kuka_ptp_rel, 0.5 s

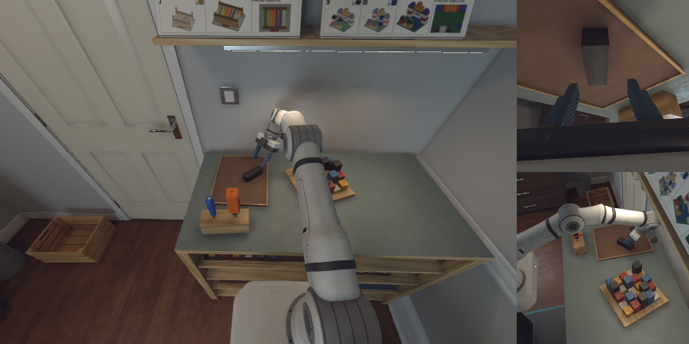R joints -5 66 49 26 86 45, 708 154 104, -36 40 -84, -73 -69 -1, 58. Torso joints 583. Base. Camera 4 151 755, 69 1 -72, 1 -100 0

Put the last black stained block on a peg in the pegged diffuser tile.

PTP_REL {A1 0.57, A2 2.16, A3 -0.93, A4 1.88, A5 -1.40, A6 1.45}
